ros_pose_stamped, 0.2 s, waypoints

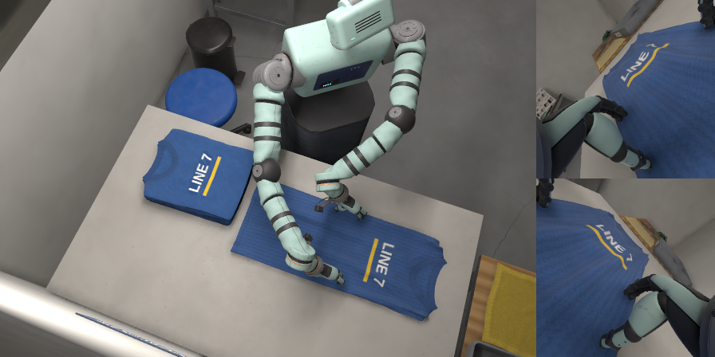R 698 -235 29, 0 0 -100, 62 79 0, 70, tips 13 -2 104, 18 81 105, 4 80 105. L 521 -96 29, 0 0 -100, -61 -79 0, 70, tips 13 2 105, 18 -81 105, 3 -81 105. Base. Camera 933 -482 1546, -38 10 -92, 29 96 -2
right_pose: {position: {x: 0.6979, y: -0.2352, z: 0.0291}, orientation: {x: -0.325, y: -0.946, z: -0.001, w: 0.001}}
right_gripper: {position: 0.0702}
right_thumb: {thumb_x: 0.0128, thumb_y: -0.0022, thumb_z: 0.1044}
right_index: {index_x: 0.0179, index_y: 0.0807, index_z: 0.1051}
right_middle: {middle_x: 0.0036, middle_y: 0.0805, middle_z: 0.1055}
left_pose: {position: {x: 0.5207, y: -0.0963, z: 0.0293}, orientation: {x: 0.946, y: -0.324, z: 0.000, w: 0.001}}
left_gripper: {position: 0.0703}
left_thumb: {thumb_x: 0.0130, thumb_y: 0.0023, thumb_z: 0.1048}
left_index: {index_x: 0.0178, index_y: -0.0806, index_z: 0.1055}
left_middle: {middle_x: 0.0032, middle_y: -0.0805, middle_z: 0.1053}
base: {forward: 0.0000, left: 0.0000, turn_left: 0.000}

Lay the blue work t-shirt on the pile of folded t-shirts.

right_pose: {position: {x: 0.6978, y: -0.2349, z: 0.0267}, orientation: {x: -0.325, y: -0.946, z: -0.001, w: 0.001}}
right_gripper: {position: 0.0703}
right_index: {index_x: 0.0179, index_y: 0.0809, index_z: 0.1050}
right_middle: {middle_x: 0.0037, middle_y: 0.0807, middle_z: 0.1054}
left_pose: {position: {x: 0.5209, y: -0.0966, z: 0.0270}, orientation: {x: 0.946, y: -0.324, z: 0.000, w: 0.002}}
left_gripper: {position: 0.0595}
left_thumb: {thumb_x: 0.0130, thumb_y: -0.0058, thumb_z: 0.1058}
left_index: {index_x: 0.0178, index_y: -0.0750, index_z: 0.1065}
left_middle: {middle_x: 0.0032, middle_y: -0.0770, middle_z: 0.1053}
base: {forward: -0.0001, left: -0.0001, turn_left: 0.000}
